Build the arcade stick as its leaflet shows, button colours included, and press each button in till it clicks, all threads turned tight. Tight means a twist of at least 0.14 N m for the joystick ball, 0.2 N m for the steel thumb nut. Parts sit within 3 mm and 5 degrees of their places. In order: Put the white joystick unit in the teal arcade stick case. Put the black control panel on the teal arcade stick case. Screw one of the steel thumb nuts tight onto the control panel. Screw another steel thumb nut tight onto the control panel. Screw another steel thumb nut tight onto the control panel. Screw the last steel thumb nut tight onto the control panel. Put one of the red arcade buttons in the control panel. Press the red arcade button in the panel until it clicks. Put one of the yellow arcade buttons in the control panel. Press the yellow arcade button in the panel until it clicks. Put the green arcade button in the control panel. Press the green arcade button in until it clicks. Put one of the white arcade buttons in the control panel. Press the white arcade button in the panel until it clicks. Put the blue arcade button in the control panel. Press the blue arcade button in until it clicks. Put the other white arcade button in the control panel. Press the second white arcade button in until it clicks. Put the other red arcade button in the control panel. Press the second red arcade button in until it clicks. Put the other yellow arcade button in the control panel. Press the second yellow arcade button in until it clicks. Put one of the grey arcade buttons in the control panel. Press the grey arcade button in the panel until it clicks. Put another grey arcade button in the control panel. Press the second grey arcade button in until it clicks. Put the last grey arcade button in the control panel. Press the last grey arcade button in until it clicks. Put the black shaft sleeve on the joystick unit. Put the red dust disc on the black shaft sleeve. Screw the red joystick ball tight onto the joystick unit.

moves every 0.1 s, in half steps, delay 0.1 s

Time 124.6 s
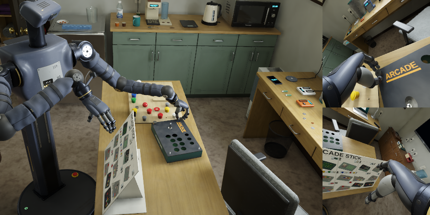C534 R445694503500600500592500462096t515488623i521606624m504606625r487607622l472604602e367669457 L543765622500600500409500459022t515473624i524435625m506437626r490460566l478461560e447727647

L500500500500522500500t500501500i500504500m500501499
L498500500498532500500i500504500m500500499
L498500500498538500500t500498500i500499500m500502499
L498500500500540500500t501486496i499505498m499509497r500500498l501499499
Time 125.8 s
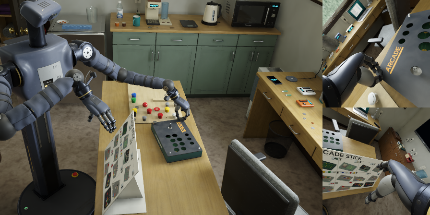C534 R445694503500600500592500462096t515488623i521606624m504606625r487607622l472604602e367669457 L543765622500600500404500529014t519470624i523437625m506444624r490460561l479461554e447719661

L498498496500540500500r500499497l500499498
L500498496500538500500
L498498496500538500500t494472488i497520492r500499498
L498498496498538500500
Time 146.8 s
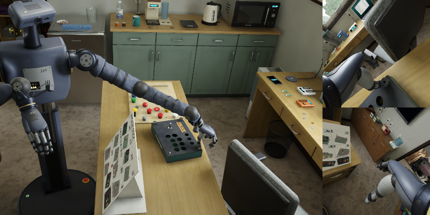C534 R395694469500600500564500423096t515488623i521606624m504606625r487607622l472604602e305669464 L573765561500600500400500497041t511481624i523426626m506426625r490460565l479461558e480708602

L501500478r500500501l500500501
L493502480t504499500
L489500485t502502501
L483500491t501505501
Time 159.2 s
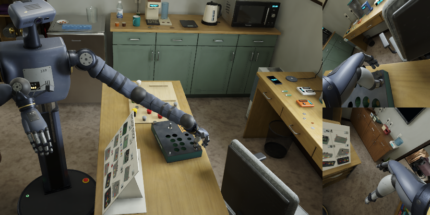C534 R395694469500600500564500423096t515488623i521606624m504606625r487607622l472604602e305669464 L564765558501600500418500442042t515483625i523426626m506426625r490460566l479461559e478711592

hold
L500500498
hold
hold
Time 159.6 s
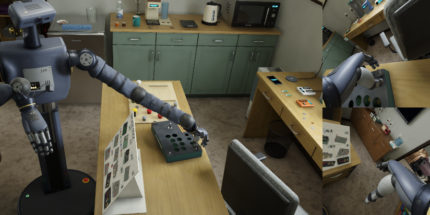C534 R395694469500600500564500423096t515488623i521606624m504606625r487607622l472604602e305669464 L564765558500600500418500442041t515481625i523426626m506426625r490460566l479461559e478711593

Lt500494500i500506500m500504501
L498500500500504500500
L498500500500506500500i500506500m500504501
L500500500500506500500t500495500i500507500m500506500
L500500500500506500500t500495500i500506500m500506500
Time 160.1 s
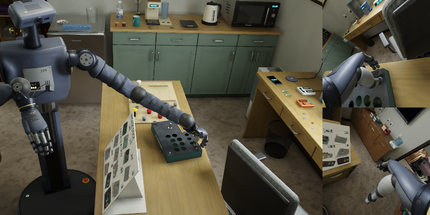C534 R395694469500600500564500423096t515488623i521606624m504606625r487607622l472604602e305669464 L564765558500600500417500445030t515476625i523432626m506430626r490460566l479461559e478712594

L500500502500506500500t500495500i500507500m500506500
L500500502500506500500t500495500i500507500m500506500
L500498500500506500500t499500499i500502499m500506499
L500500500500506500500m500506499e503494510
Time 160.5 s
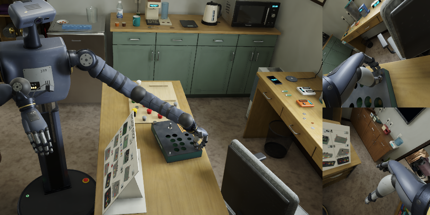C534 R395694469500600500564500423096t515488623i521606624m504606625r487607622l472604602e305669464 L564765558500600500414500448020t516472625i524437627m506438626r490460566l479461559e478712595

L500500500500510500500t500497499i500505498m500501499
L500498500500522500500t500490499i499508499m500503499r500500499l500500499
L498498500500534500500t501485497i499509498m500504498r500500497l500500497
L500498500500538500500l501500497
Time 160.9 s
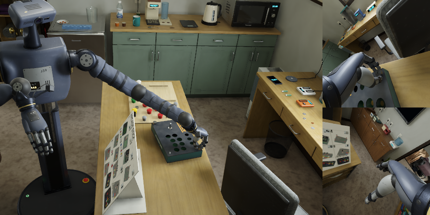C534 R395694469500600500564500423096t515488623i521606624m504606625r487607622l472604602e305669464 L564765558500600500409500459018t515472625i524439626m506439625r490460566l479461559e478711599

L500500500500538500500t501486496i498509497m500506497r500500497
L500500500500540500500t501485496i498510497r500500497l501499498
L500500500500540500500l501500498
L500498500498538500500t501484495r500500497l500500498
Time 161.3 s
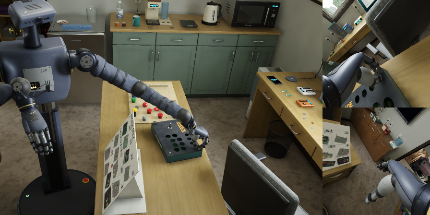C534 R395694469500600500564500423096t515488623i521606624m504606625r487607622l472604602e305669464 L564765558500600500401500487017t516471625i524439626m507440625r490460562l479460556e478710607

L500500500498536500500r500500497l500500498
L500500500500524500500
Lr500499497l500499498
hold
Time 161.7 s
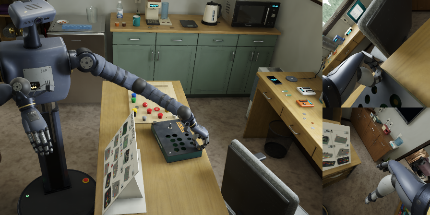C534 R395694469500600500564500423096t515488623i521606624m504606625r487607622l472604602e305669464 L564765558500600500400500508016t516471625i525439626m507440625r490460559l479460553e478708612

hold
L500498500500514500500t501481494i497512496m499508497r499499499l500499499
L500498500500530500500t502472489i497516494m499512494r499498499
L498500500500538500500t503468487i496518493m499514493l500499499
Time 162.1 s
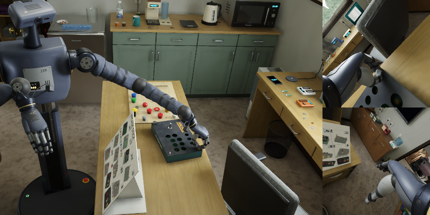C534 R395694469500600500564500423096t515488623i521606624m504606625r487607622l472604602e305669464 L564765558500600500401500515016t516471624i524439626m506440625r490459557l479459552e478708613

L498500500500538500500t503467486i496519492
L500498500500538500500t503468487
L500498500500538502500t503467486i496520492m499514493
L500500500500538500500t502470488i497519493m499513494r500499499
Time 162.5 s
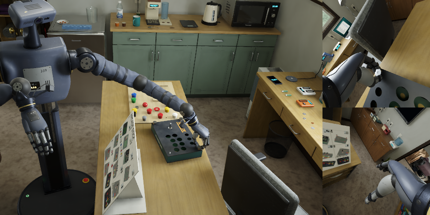C534 R395694469500600500564500423096t515488623i521606624m504606625r487607622l472604602e305669464 L564765558500600500409500542015t516470624i524439626m506441625r490457556l478458551e478705616

L498500500500538500500t502467486i497521492m500514494
L498498500500538500500t501466485
L500500500500538500500
L498500500500540500500t500467485m499514493
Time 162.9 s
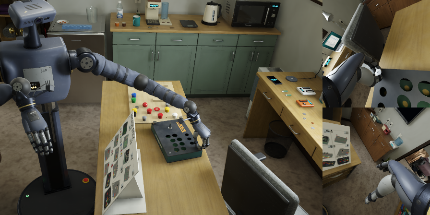C534 R395694469500600500564500423096t515488623i521606624m504606625r487607622l472604602e305669464 L564765558500600500424500565015t518469624i524439626m506441625r490457556l478458551e479704615

L498500500500540500500m499513493
L498500498500540500500
L498500500502538500500
L498498500502538500500t497467486i496522491
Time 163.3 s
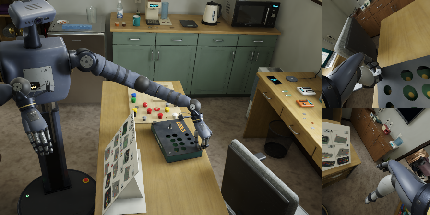C534 R395694469500600500564500423096t515488623i521606624m504606625r487607622l472604602e305669464 L564765558500600500445500583014t520469624i524438627m505442625r490457556l478458551e481704610

L498498498500538500500
L496498498500526500500t494468486
hold
hold
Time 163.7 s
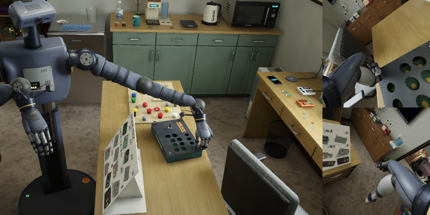C534 R395694469500600500564500423096t515488623i521606624m504606625r487607622l472604602e305669464 L564765558500600500463500593015t520470624i521438626m505442625r490457556l478458551e484700600

hold
Lt501475491i499518494m500509496
L496496500t501492498i500506499m500503499
Lt502501500i500499500m500499500
L496494500t502502500i499498500m500498500
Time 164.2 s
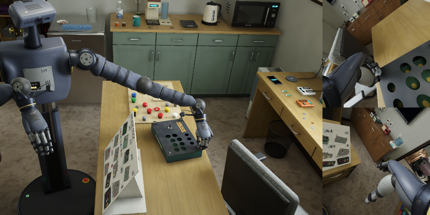C534 R395694469500600500564500423096t515488623i521606624m504606625r487607622l472604602e305669464 L565765558500600500463500593015t513469624i522437627m506442625r490457556l478458551e484700600

Lt501503500i499497500m500497500
L498494502t501503500i499496500m500496500
Lt501511500i501489499m500487500r500502504l500502504
L500496502500496500500t501509500m500484499r500501503l500501503
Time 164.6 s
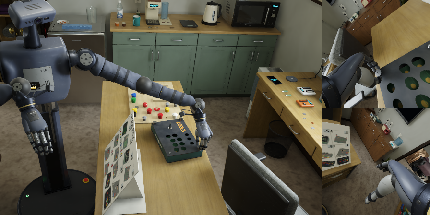C534 R395694469500600500564500423096t515488623i521606624m504606625r487607622l472604602e305669464 L564764558499600500463500593023t514473624i521433627m506437625r490457556l478458551e484700600

L500498500500482500500i502493499m501489500r500502507l501502506
L500500502500464500500i502498499m501497500r500500504l501501504
L500500502500446500500r500501503l500500503
L498500500500434500500t500499500r500500502l500500502e477520555
